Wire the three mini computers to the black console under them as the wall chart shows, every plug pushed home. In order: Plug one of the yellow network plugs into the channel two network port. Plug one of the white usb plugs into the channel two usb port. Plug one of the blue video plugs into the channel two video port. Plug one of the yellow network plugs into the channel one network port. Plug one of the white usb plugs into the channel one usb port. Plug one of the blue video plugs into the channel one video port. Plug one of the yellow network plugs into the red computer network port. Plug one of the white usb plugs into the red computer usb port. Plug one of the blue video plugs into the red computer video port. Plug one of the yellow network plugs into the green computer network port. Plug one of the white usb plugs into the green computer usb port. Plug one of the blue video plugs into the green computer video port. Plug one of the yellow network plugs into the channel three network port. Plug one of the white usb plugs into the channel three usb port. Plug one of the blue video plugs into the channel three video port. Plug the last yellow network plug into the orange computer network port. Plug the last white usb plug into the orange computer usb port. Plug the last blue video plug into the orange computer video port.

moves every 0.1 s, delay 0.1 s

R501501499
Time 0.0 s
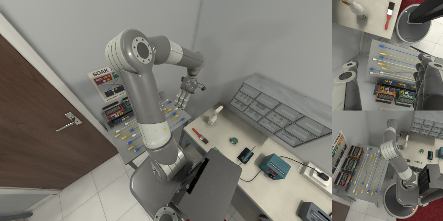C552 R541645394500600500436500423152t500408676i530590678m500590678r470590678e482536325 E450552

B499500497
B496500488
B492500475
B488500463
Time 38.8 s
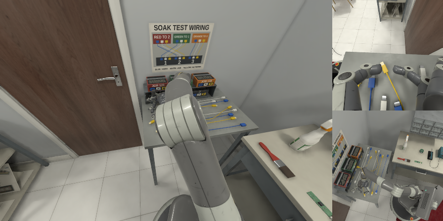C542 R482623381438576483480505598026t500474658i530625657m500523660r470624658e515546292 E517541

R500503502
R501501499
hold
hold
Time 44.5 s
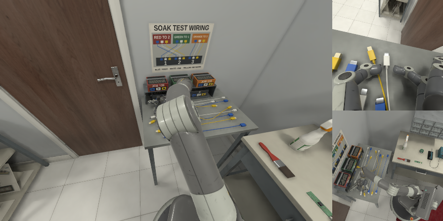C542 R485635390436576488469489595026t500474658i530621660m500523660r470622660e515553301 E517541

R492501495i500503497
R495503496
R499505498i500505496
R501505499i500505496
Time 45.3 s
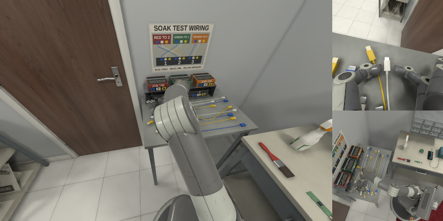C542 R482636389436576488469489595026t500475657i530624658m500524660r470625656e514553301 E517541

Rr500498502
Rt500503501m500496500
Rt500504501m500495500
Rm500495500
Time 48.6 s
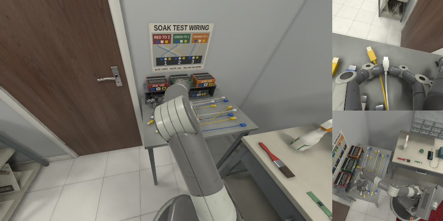C542 R483635389436576489471490595009t500479658i530626655m500511660r470624658e514552299 E517541

R511478499500512500500e492501495
R514479499500514500500e491501493
R517481499500515500500e492500493
R520482500500516500500
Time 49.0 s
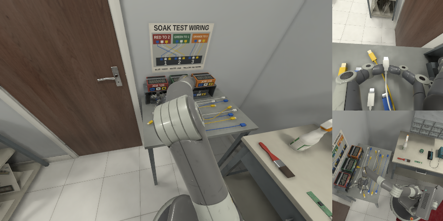C542 R487626389435576500489491599009t500479658i530626655m500512660r470624658e515546292 E517541

R522484501500516499500
R523486501500516499500
R523487501499516500500
R524489502499515500500
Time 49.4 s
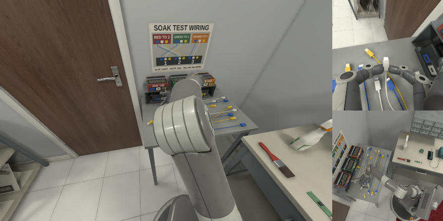C542 R497619391438577516514491599009t500479658i530626655m500512660r470624658e516541284 E517541

R524490504500515500500e486509503
R524493505500516500500
R524494506500516500500
R525497508500516499500
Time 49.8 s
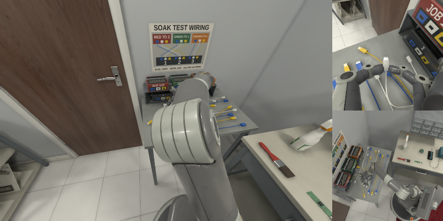C542 R507614393443576529537493593009t500479658i530626655m500512660r470624658e515539279 E517541

R524499509500516499500
R522501511500516500500
R522502512500516500500
R522504513500516500500e474523519
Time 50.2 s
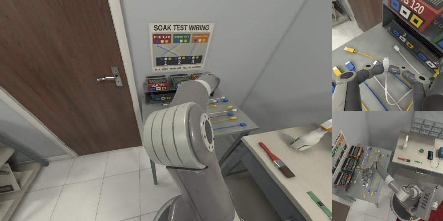C542 R518614398451577542559494581009t500479658i530626655m500512660r470624658e512540278 E517541

R520506514500516500500e473525521
R519507515500516500500e474527521
R518507515500516500500
R516508515500516500500
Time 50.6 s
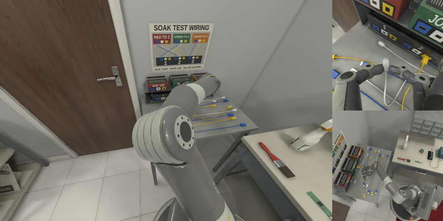C542 R527617406463577551577495564009t500479658i530626655m500512660r470624658e505546283 E517541

R516509517501516500500
R515509518501516500500
R513509518501516500500
R511509519501516500500
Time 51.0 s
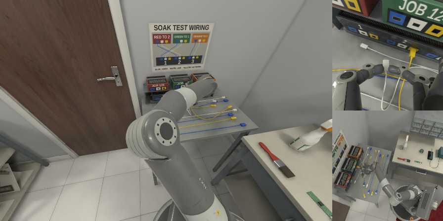C542 R535621415478578559592496540009t500479658i530626655m500512660r470624658e496557290 E517541

R509509518500515500500e479540524
R507508516500513500500
R504507513501510500500
R503504508501507500500
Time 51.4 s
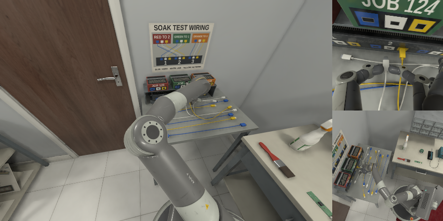C542 R539625423491578562598496520009t500479658i530626655m500511660r470624658e491568296 E517541

R501501504501504500500
hold
hold
hold
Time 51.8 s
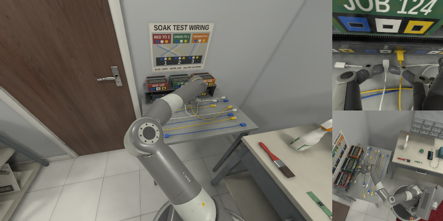C542 R539626426494578563599496514009t500479658i530626655m500511660r470624658e490569297 E517541

hold
hold
hold
hold
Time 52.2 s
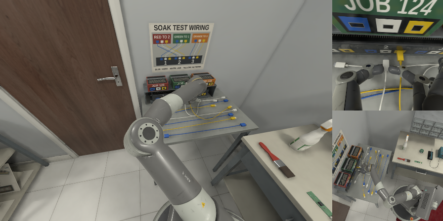C542 R539626426494577563599496514009t500479658i530626655m500511660r470624658e490569297 E517541

hold
R501500501500501500500
R500500503
R499500506500502500500
